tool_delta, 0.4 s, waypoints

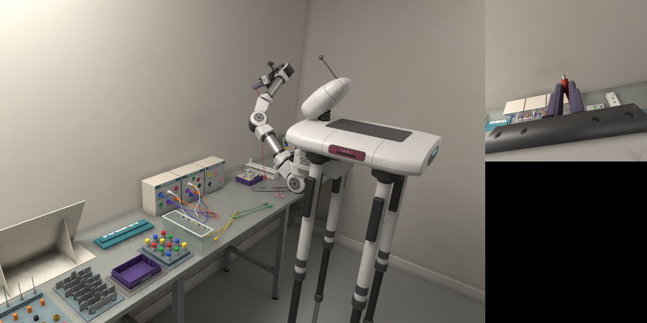R 93 298 2031, -69 50 53, 61 1 79, 12. Base. Camera 966, 2 35 94, 100 -6 0

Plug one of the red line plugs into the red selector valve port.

R536493483501503500488 B500500500
